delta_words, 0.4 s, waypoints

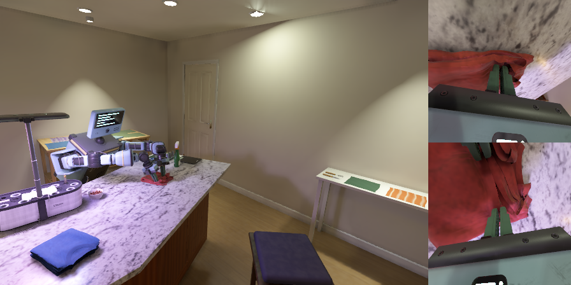R -404 702 1508, 38 92 12, 89 -33 -32, 5. L -373 700 1611, 19 90 -40, 89 -33 -31, 5. Base. Camera 727, 1 25 97, 100 -5 0

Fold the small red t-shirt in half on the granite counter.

R left 31 down 4 away 11 tipaway 2 tipleft 5 open 3 L left 30 down 2 away 10 tipaway 2 tipleft 5 open 2 B500500500
